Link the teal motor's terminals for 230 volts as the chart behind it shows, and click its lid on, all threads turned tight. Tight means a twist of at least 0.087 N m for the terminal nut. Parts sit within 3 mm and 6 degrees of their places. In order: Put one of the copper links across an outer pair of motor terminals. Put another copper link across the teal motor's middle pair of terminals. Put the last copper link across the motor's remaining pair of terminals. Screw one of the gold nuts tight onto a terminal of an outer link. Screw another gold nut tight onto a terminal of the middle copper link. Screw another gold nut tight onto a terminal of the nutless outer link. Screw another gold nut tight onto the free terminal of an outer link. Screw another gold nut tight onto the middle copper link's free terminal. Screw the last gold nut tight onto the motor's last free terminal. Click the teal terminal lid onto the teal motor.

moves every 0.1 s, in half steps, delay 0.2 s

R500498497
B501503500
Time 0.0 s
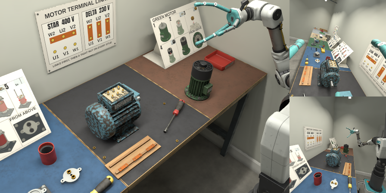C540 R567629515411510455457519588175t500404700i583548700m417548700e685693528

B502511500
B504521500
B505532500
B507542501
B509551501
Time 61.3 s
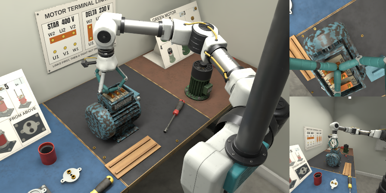C540 R472690475500600500546500589004t500492666i507506667m492504668e560624483

R499498496500648500500
R499500496500648500500
R499500496501648499500
R499500496501648499500e499490499
R499500496501648499500
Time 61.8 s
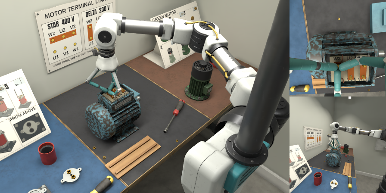C540 R472690475500600500600500498004t500493666i507506667m492504667e561623483

R499500496500646500500
R497500497500646500500
R497500497500646500500
R497500497501648499500i494492495m510497494
R497500497501648499500
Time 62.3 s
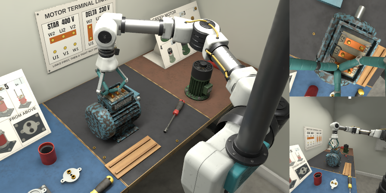C540 R472690474500600500543500410004t500492666i507506667m492504667e561621483

R497500497501648499500
R497500497500648500500
R499500499500640500500m509498495
R499500499500598500500e503494500
R499500499500550500500
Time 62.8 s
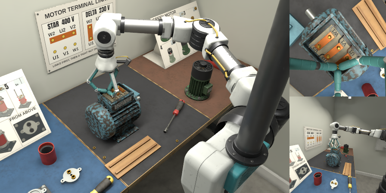C540 R472690474500600500439500421004t500492666i507504667m493504667e560620482

hold
R500500497500504500500
hold
hold
R500498497500450500500t500504498i495495496m506498497
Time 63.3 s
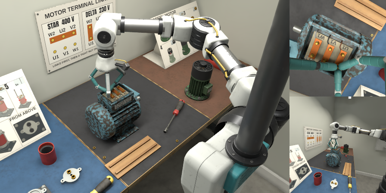C540 R472690474500600500423500437004t500492666i507504667m493504667e560619482

R500498497500400500500t500501499i498498499m502499499
R500498497500366500500t500499500i501500500m499500500
R500498497500356500500t500498500i501501500m499501500
R501498499500356500500t500497500i502501500m498502500
R501500499500354500500t500497500i502501500m497502500
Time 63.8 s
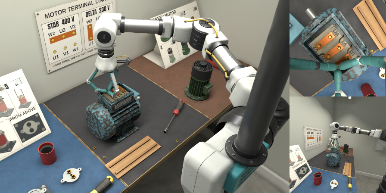C540 R472690474500600500479500402006t500491666i509505667m493505667e560621483

R503498497500354500500i502501500
R500498497500354500500i502501500m498501500e500500500
R500496497501354501500t500499501m498501500
R500496497501354501500
R500498497501354501500t500499501
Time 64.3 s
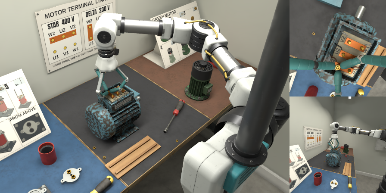C540 R472691474500600500578500437012t500488666i511507667m489507667e560622483

R500498497500354500500m500500501
R500498497500354500500
R500498497500354500500
R500498497500354500500
R501498499500356500500
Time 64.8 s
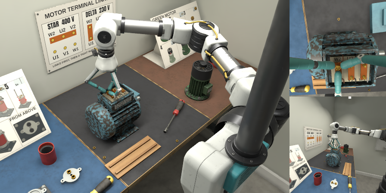C540 R472690474500600500586500550014t500487667i512507667m489507668e561623483

R500498497500356500500
R499498499500354500500
R497498497500354500500
R497498497500354500500e500502500
R499498496500354500500
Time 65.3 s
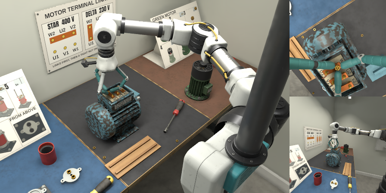C540 R472691475500600500506500600014t500487667i512507667m489507668e560625483

R500496497500354500500
R500496497500354500500
R500498497500362500500t500502501i498499501m502498500
R500500497500398500500t500504501i496498501m504497500
R500500497500440500500t500505500i496498500m504497500
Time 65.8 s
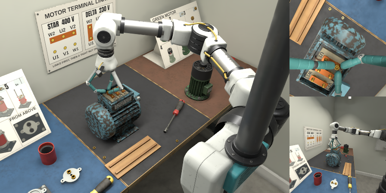C540 R472690475500600500414500551013t500487667i511506667m489507668e560625483

R500498497500474500500t500500499i495497500m505497500
Rt500501499i499499499m501499499
Rt500504498i497498498m504498497
Rt500506498i495498497m505498496
Rt500504498m505497497
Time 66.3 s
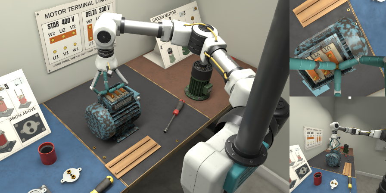C540 R472690475500600500404500526006t500490667i508504668m492504668e560626483

R500500497500508500500t500504498i494496496m506496496
R500500497500548500500
R500500497500596500500t500505497i493495495m507496495
R500500497501630499500t500506497i492495495m508495495e506494500
R500500497501644499500
